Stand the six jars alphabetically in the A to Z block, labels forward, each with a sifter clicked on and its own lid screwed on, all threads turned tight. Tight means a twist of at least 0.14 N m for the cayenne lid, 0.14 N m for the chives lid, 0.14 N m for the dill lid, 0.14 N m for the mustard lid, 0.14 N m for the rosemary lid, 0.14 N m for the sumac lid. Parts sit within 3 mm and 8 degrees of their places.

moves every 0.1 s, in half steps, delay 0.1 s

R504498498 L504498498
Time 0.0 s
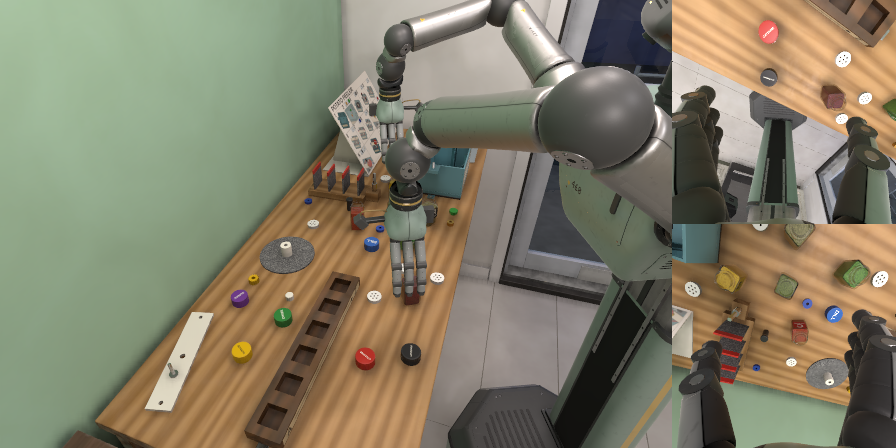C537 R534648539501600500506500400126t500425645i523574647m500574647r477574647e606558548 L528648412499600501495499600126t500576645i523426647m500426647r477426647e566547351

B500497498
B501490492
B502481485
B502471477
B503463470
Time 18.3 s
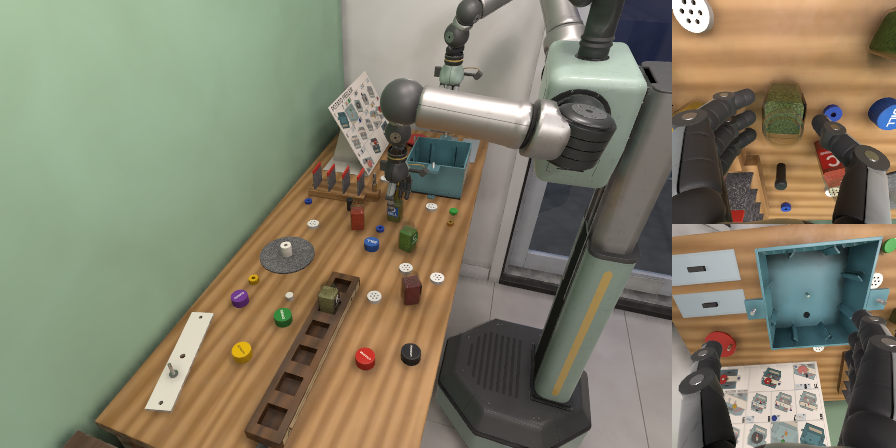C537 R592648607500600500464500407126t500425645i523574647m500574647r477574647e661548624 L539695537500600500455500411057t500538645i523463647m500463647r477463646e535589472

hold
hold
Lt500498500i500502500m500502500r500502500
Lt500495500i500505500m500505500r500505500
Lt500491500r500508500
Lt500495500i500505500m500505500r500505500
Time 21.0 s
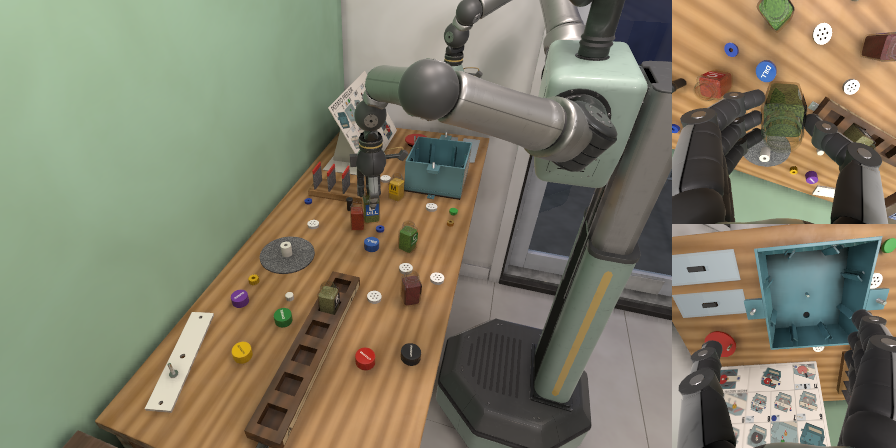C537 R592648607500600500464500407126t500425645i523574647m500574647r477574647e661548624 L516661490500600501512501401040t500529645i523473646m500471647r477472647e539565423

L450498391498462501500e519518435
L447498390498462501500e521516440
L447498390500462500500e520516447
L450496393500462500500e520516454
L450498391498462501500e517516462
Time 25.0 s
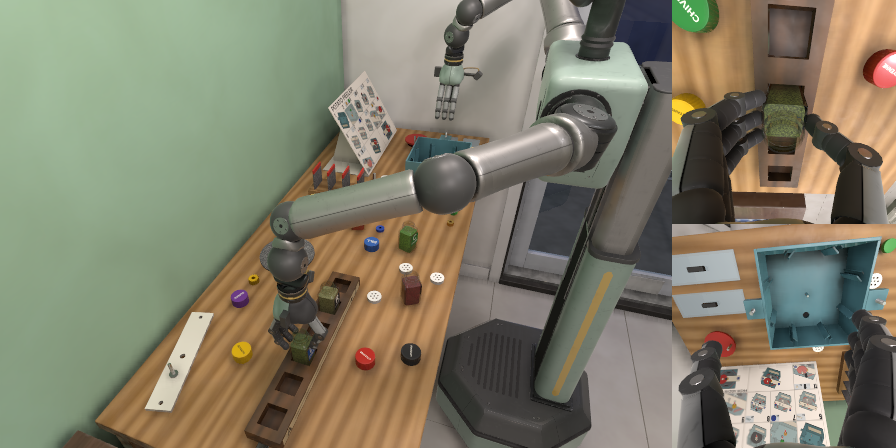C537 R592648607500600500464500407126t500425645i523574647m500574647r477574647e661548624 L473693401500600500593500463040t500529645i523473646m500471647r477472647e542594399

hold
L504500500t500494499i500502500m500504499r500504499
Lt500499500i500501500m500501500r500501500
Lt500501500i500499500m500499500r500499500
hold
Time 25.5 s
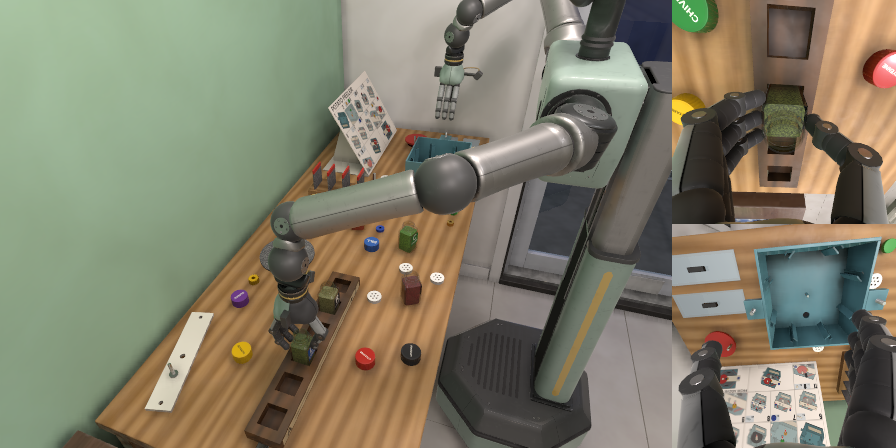C537 R592648607500600500464500407126t500425645i523574647m500574647r477574647e661548624 L473693401500600500593500463042t500531645i523473646m500471647r477472647e543594398

L502498499t500501500i500498500m500498500r500498500e496510506
L502494499i500498500e497512504
L503480501t500504500i500495500m500495500r500495500e500500500
L504464503t500508500i500492500m500493500r500493500e500486504
L504438507500502500500t500507500m500494500
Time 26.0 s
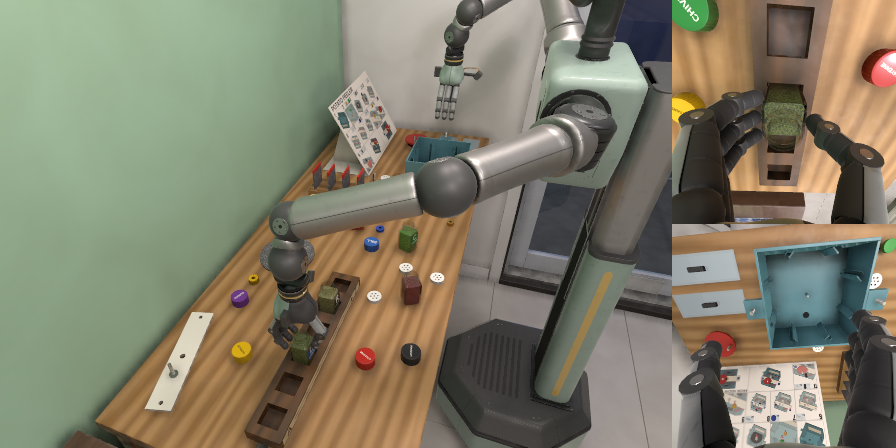C537 R592648607500600500464500407126t500425645i523574647m500574647r477574647e661548624 L473691401500600500593500463048t500533645i523470646m500468647r477469647e543594398

L507422514500508500500i500495500
L514436540500526500500t500502500r500498500e504464500
L523460567500544500500e502466504
L529482593499558498500
L532496607499568498500
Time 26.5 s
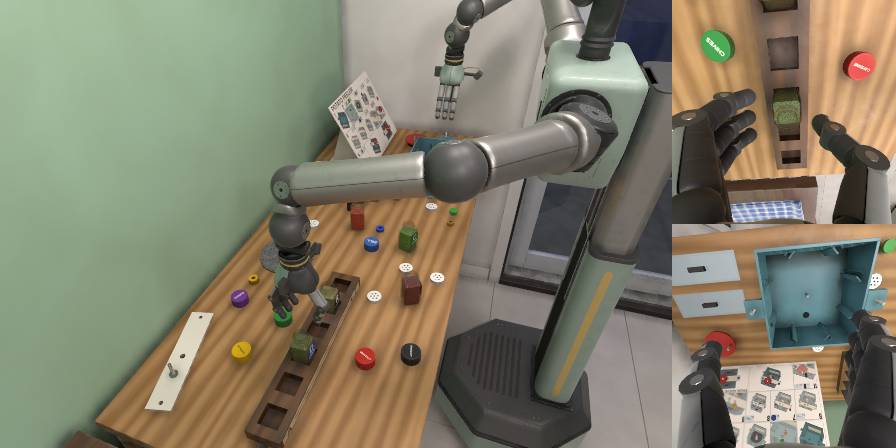C537 R592648607500600500464500407126t500425645i523574647m500574647r477574647e660548624 L476676412500600500581500442058t500538645i523464646m500463647r477464647e545585396

L534498617500574500500
L536498616502574499500
L535498614502574499500e481482539
L534498617502574499500e476482550
L534498613502574499500e475490553
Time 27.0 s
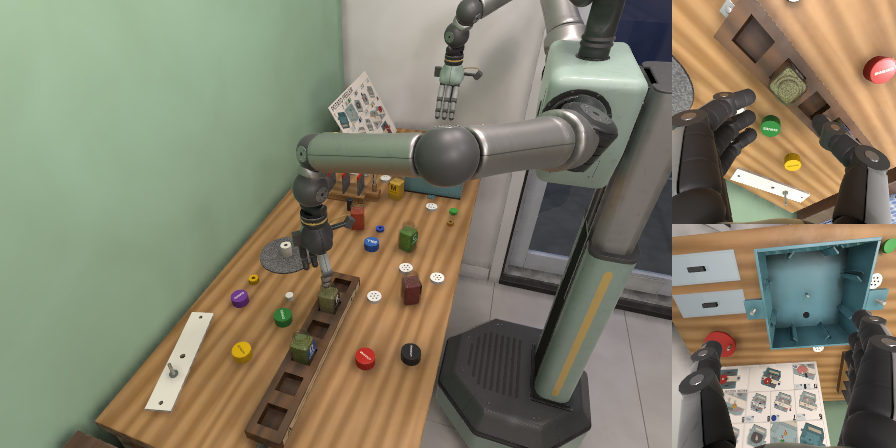C537 R592648607500600500464500407126t500425645i523574647m500574647r477574647e661548624 L485676444500600499524499403058t500538645i523464646m500463647r477464647e541581405

L534498617502576499500
L533500615500574500500
L533498615502572499500
L535498614502574499500
L535498614502574499500e482482589
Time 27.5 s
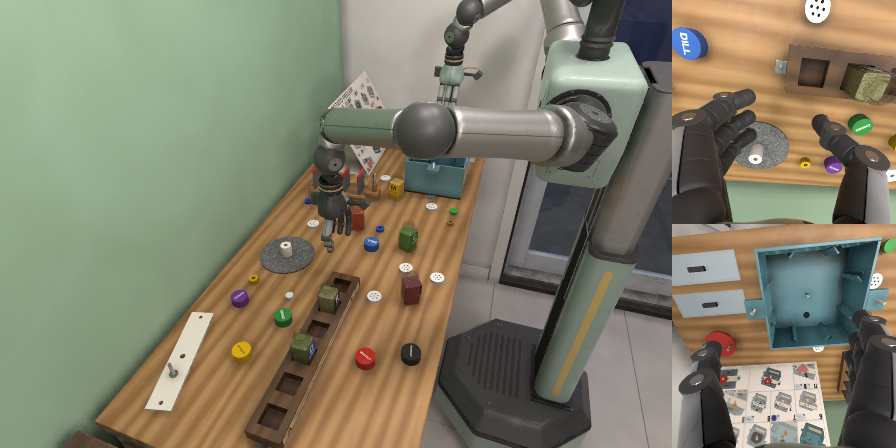C537 R592648607500600500464500407126t500425645i523574647m500574647r477574647e661548624 L494676476500600500454500411058t500538645i523464646m500463647r477464647e535578423

L534500613500574500500
L533498613500572500500
L533498615502574499500
L534500613502574499500
L532506607502570499500e509496603
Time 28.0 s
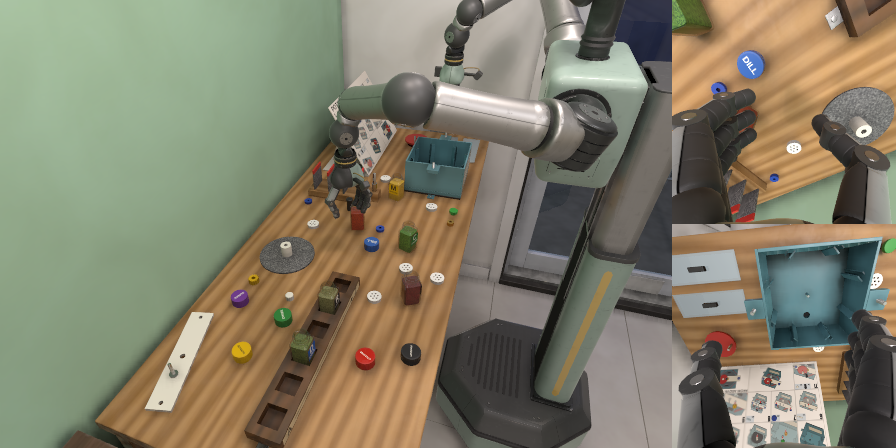C537 R592648607500600500464500407126t500425645i523574647m500574647r477574647e661548624 L503676508500600499407500463058t500538645i523464646m500463647r477464647e533575450

L529514597502564499500
L523524571503548501500
L515530544503530501500
L506518517503514501500
L503504501500504500500
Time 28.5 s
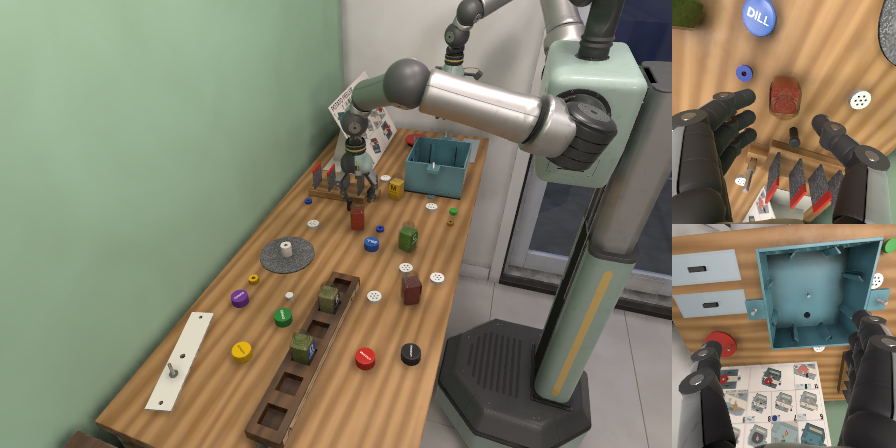C537 R592648607500600500464500407126t500425645i523574647m500574647r477574647e661548624 L509682529500600500400500508058t500538645i523464646m500463647r477464647e535577466

L500498496
hold
L501500497
L501510497
L501524497500498500500
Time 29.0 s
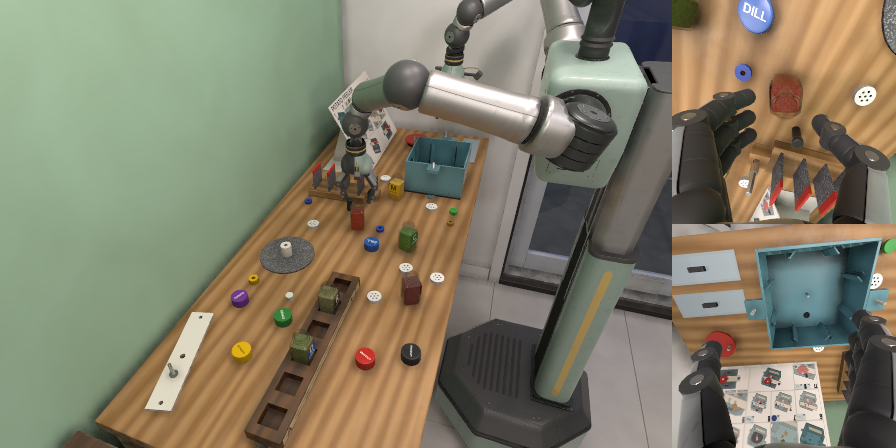C537 R592648607500600500464500407126t500425645i523574647m500574647r477574647e661548624 L509682529500600500400500508058t500538645i523464646m500463647r477464647e535577467

L500542496500496500500
L500556496501496502500
L501548497501496502500
L501532497
L501514497
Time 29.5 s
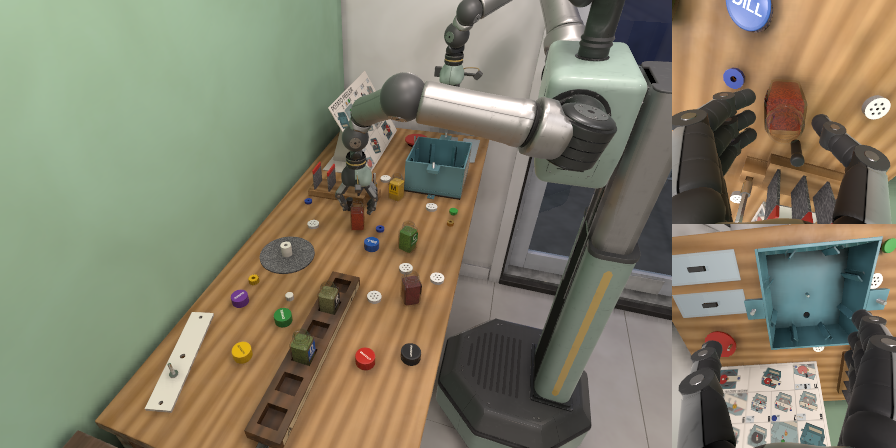C537 R592648607500600500464500407126t500425645i523574647m500574647r477574647e661548624 L508694529500600500400500505058t500538645i523464646m500463647r477464647e534585468

L501502497
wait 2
Lt500498500i500502500m500502500r500502500
Lt500495500i500505500m500505500r500505500
Lt500491500m500509500
Lt500495500i500505500m500505500r500505500
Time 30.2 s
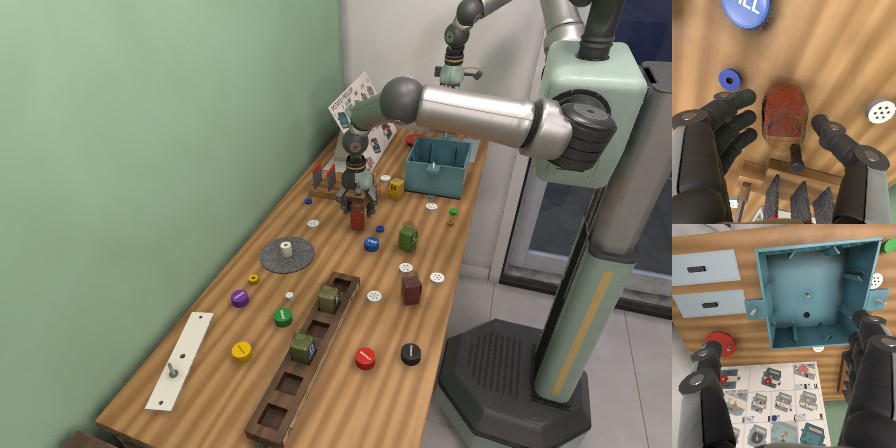C537 R592648607500600500464500407126t500425645i523574647m500574647r477574647e661548624 L508696529500600500400500505053t500536645i523466646m500465647r477466647e534586469

Lt500495500i500505500m500505500r500505500
Lt500496500i500505500m500504500r500505500
Lt500498500i500501500m500502500r500501500
Lt500495499i500501500m500503499r500501500
Lt500491497i500503499m500505498r500503499
